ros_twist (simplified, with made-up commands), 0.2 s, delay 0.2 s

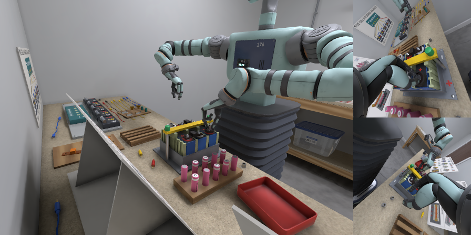R 350 -186 187, 0 0 -100, 0 100 0, 14, tips 12 21 104, 13 58 105, 5 37 63. L 363 55 126, -1 2 -100, -53 85 2, 1, tips 12 -31 104, 13 -51 105, 5 -37 55. Base. Camera 822 482 378, -54 -77 -34, -82 57 2

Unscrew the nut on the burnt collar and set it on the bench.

right_twist: {linear: {x: 0.000, y: 0.000, z: 0.000}, angular: {x: 0.00, y: 0.00, z: 0.00}}
right_gripper: {position: 0.014}
right_thumb: {thumb_x: 0.000, thumb_y: 0.000, thumb_z: 0.000}
right_index: {index_x: 0.000, index_y: 0.000, index_z: 0.000}
right_middle: {middle_x: 0.000, middle_y: 0.000, middle_z: 0.000}
left_twist: {linear: {x: 0.000, y: 0.000, z: 0.000}, angular: {x: 0.00, y: -0.03, z: 0.04}}
left_gripper: {position: 0.000}
left_thumb: {thumb_x: -0.009, thumb_y: 0.053, thumb_z: 0.018}
left_index: {index_x: -0.009, index_y: -0.060, index_z: 0.020}
left_middle: {middle_x: 0.000, middle_y: 0.000, middle_z: 0.000}
cmd_vel: {linear: {x: 0.000, y: 0.000}, angular: {z: 0.00}}
